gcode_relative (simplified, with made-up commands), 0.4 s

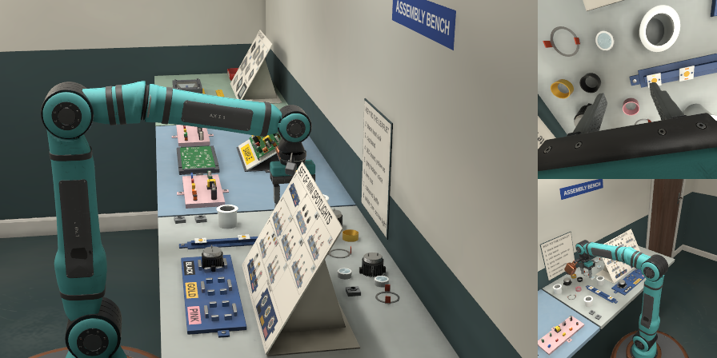R 592 -36 100, 0 0 -100, -100 7 0, 68. Base. Camera 118 -1952 858, 20 92 -33, 98 -21 -1

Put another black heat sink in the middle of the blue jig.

G91 G1 X78.8 Y42.7 Z-5.9 A0.1 B-0.3 C6.2 S67.9
